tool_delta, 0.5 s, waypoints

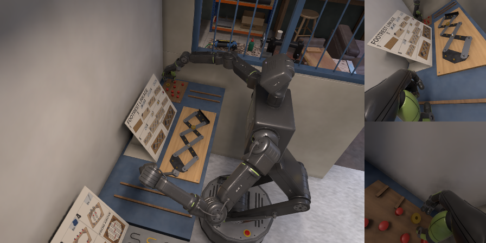R -46 1098 1481, 0 100 0, -97 0 25, 33, tips 15 23 124, 23 70 125, 6 71 125, -10 40 66, -22 39 59. L -88 1030 631, 0 100 0, 17 0 -99, 18, tips 17 -24 106, 17 -70 108, 6 -43 74, -10 -40 66, -21 -39 60. Base. Camera 1950, 3 71 70, 100 -4 0

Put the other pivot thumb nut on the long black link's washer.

R507504528500500500499t500499500i500500500m500500500r500500500l501500499 L500500500500500500501t500501500i500499500m500500500r500500500l500500500 B500500500
